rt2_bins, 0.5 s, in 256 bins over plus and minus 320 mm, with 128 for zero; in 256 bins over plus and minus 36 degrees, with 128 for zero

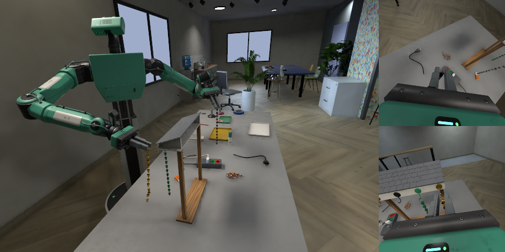R 814 -17 1113, 68 68 -28, 71 -70 1, 14. L 527 479 1128, 67 4 -74, 6 -100 0, 14. Base. Camera 1486 -134 1433, -86 38 -35, 42 91 -5

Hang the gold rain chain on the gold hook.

0 129 130 128 128 128 128 238 128 128 128 128 128 128 238 128 128 128
